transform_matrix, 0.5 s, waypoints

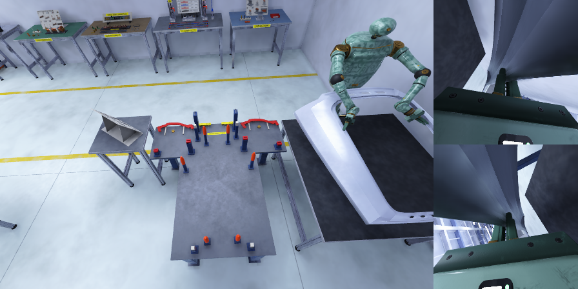R 669 -337 351, 77 -59 -23, -6 30 -95, 4. L 653 327 350, 75 62 -23, 5 31 95, 4. Base. Camera 1586 -1349 1481, -60 -1 -80, 5 100 -4
right matrix: -0.635 -0.060 0.770 0.669 -0.748 0.297 -0.593 -0.337 -0.193 -0.953 -0.234 0.351; gripper: 0.004
left matrix: -0.658 0.045 0.752 0.653 0.725 0.306 0.617 0.327 -0.202 0.951 -0.234 0.350; gripper: 0.004
base: 0.000 0.000 0.000

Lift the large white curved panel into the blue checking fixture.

right matrix: -0.601 -0.001 0.800 0.669 -0.769 0.275 -0.577 -0.338 -0.220 -0.961 -0.166 0.365; gripper: 0.000
left matrix: -0.629 -0.014 0.777 0.653 0.742 0.288 0.606 0.329 -0.233 0.958 -0.170 0.365; gripper: 0.000
